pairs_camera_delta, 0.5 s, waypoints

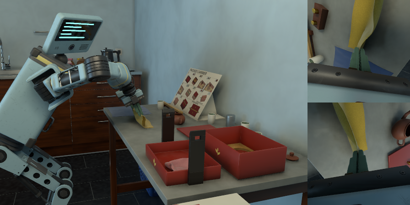R -72 59 1565, 40 86 32, 87 -46 16, 2. L -123 22 1732, 39 86 33, -87 46 -17, 2. Base. Camera 479, 1 -98 -22

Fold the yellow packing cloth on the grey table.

R: position x=-26 y=+23 z=-2 rotation rx=+1.8 ry=+1.3 rz=-5.7 grip=-2 | L: position x=-26 y=+23 z=-3 rotation rx=+1.6 ry=+1.5 rz=-5.8 grip=-1 | base forward=+0 left=+0 turn_left=+0.0
